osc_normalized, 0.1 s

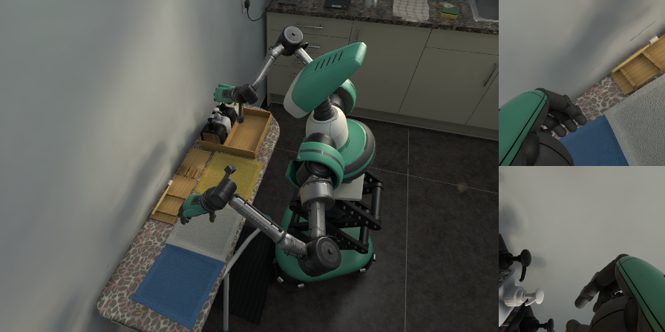R 543 -122 1008, 28 -63 -72, 96 21 19, 6, tips 15 31 124, 16 62 125, 6 43 74, -10 40 66, -21 39 59. L 401 464 1016, 1 0 -100, -100 0 -1, 59, tips 15 -10 124, 21 -84 125, 4 -84 125, -12 -84 122, -28 -86 109. Base. Camera 48 923 1903, 23 -61 -76, -95 -30 -5

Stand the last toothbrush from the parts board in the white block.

[0.012, 0.090, -0.013, 0.096, -0.013, 0.016, 0.82, 0.000, 0.000, 0.000, 0.000, 0.000, 0.000, 0.000, 0.000, 0.000, 0.000, 0.000, 0.000, 0.000, 0.000, 0.000, 0.000, 0.000, 0.000, 0.000, 0.000, 0.000, -0.24, 0.000, 0.000, 0.000, 0.000, 0.000, 0.000, 0.000, 0.000, 0.000, 0.000, 0.000, 0.000, 0.000, 0.000, 0.000, 0.000, 0.000, 0.000]
